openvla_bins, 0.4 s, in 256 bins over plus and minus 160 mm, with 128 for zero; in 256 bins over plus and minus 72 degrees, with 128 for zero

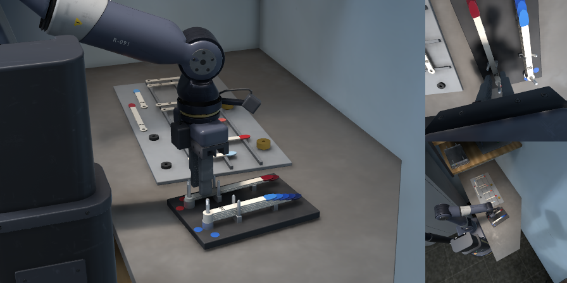R -19 69 1169, 1 90 43, 44 38 -81, 21. Base. Camera 1402, -1 -90 -43

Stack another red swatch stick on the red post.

121 95 129 128 122 125 48 128 128 128
